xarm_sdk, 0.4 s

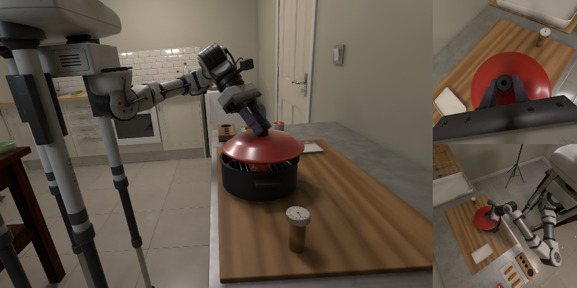R 662 -194 171, 49 -44 -76, -68 -73 -1, 30. Camera 546 -765 345, 0 94 -34, 100 -3 -7
arm.set_servo_cartesian([662.1, -194.0, 171.4, -179.0, -40.9, -43.4])
arm.set_gripper_position(235)

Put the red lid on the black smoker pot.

arm.set_servo_cartesian([652.3, -184.8, 167.4, -179.2, -40.8, -43.3])
arm.set_gripper_position(158)
